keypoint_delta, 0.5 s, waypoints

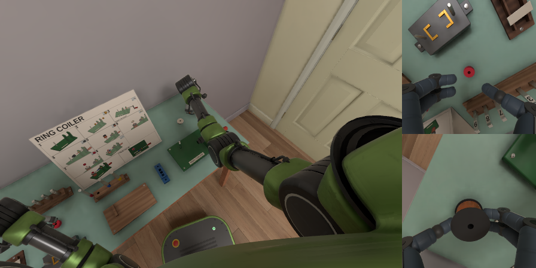R -50 743 654, 0 100 0, -20 0 -98, 41, tips 0 -29 128, 12 29 130, -12 30 131. L -583 712 60, 0 100 0, -100 0 3, 40, tips 0 29 129, 12 -28 130, -12 -28 131. Base. Camera 792, 0 84 54, 100 0 0

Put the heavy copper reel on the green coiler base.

R460424320494501483506500511t500517492i500485494m500484494 L500500500496500500505500499t500500500i500500500m500500500 B500500500
